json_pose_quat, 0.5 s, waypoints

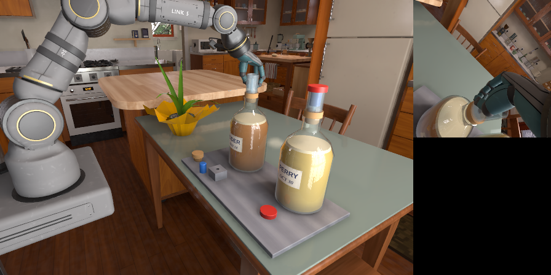R 629 -60 283, 3 1 -100, 99 -12 3, 0, tips 18 39 99, 15 45 102, 4 53 103. Base. Camera 116 -607 423, 50 78 -39, 84 -54 -1
{"arm": {"position": [0.629, -0.060, 0.283], "rotation": [0.006, 0.749, 0.663, 0.017], "gripper": 0.000, "thumb": [0.018, 0.039, 0.099], "index": [0.015, 0.045, 0.102], "middle": [0.004, 0.053, 0.103]}, "base": [0.000, 0.000, 0.000]}

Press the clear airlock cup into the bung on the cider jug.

{"arm": {"position": [0.628, -0.062, 0.295], "rotation": [0.004, 0.749, 0.662, 0.015], "thumb": [0.018, 0.057, 0.089], "index": [0.016, 0.028, 0.095], "middle": [0.004, 0.039, 0.099]}}
